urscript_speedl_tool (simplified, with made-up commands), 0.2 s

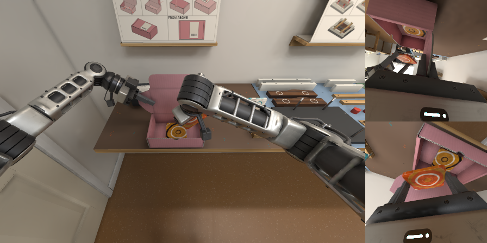R 32 339 348, 3 83 55, -83 33 -45, 89. L -124 349 436, 82 57 1, -1 -1 100, 3. Base. Head 0 47. Camera 481, 0 73 68, 100 0 0

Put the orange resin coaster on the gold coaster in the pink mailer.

right: speedl(in_tool([-0.078, 0.160, 0.079, -0.13, 0.16, 1.59]), a=5)
right: rq_move(72)
left: speedl(in_tool([0.000, 0.000, 0.000, 0.00, 0.00, 0.00]), a=5)
left: rq_move(255)
set_base([0.000, 0.000, 0.00])
set_head([0.00, 0.00])
